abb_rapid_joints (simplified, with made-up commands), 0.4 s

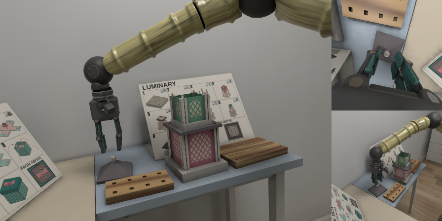R joints 121 -11 56 70 135 69 75, 748 302 103, 0 -1 -100, 21 98 -1, 36. Torso joints 496. Camera 30 365 335, 92 -33 -20, -36 -93 -10
MoveAbsJ [120.7,-11.3,55.7,69.8,135.2,69.3,75.0], v10, fine, tool0;
g_MoveTo 36.0;
Set_torso [496.2];

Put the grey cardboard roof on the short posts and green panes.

MoveAbsJ [120.5,-11.3,55.6,69.9,135.1,68.9,75.1], v10, fine, tool0;
